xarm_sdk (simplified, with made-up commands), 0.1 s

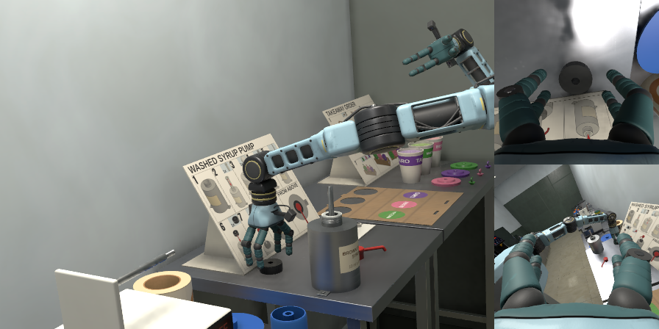R 426 -61 1256, -13 99 -7, 89 8 -44, 112, tips 19 -66 131, 19 66 131, -19 66 131, -19 -66 131. L 558 492 839, 0 0 -100, 0 100 0, 84, tips 19 50 131, 19 -50 131, -19 -50 131, -19 50 131. Base. Camera -474 1536 1389, 70 -68 -21, -71 -70 -9
right.set_servo_cartesian([425.9, -61.0, 1256.0, -99.6, -63.6, 16.1])
right.set_gripper_position(850)
right.move_thumb(18.6, -65.8, 131.2)
right.move_index(18.6, 65.7, 131.2)
right.move_middle(-18.6, 65.7, 131.2)
right.move_ring(-18.6, -65.7, 131.2)
left.set_servo_cartesian([557.6, 491.9, 839.4, -179.8, 0.2, -179.9])
left.set_gripper_position(638)
left.move_thumb(18.6, 49.9, 131.1)
left.move_index(18.6, -50.1, 130.6)
left.move_middle(-18.6, -50.2, 130.9)
left.move_ring(-18.6, 49.6, 131.2)
base.move(0.0, 0.0, 0.0)

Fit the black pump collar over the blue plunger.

right.set_servo_cartesian([426.0, -61.1, 1256.0, -99.4, -63.6, 15.9])
left.set_servo_cartesian([557.4, 491.1, 830.1, -179.9, 0.2, -179.9])
left.set_gripper_position(530)
left.move_thumb(18.6, 40.9, 131.1)
left.move_index(18.6, -40.1, 130.6)
left.move_middle(-18.6, -40.2, 130.9)
left.move_ring(-18.6, 40.6, 131.2)
base.move(0.0, -0.1, 0.0)
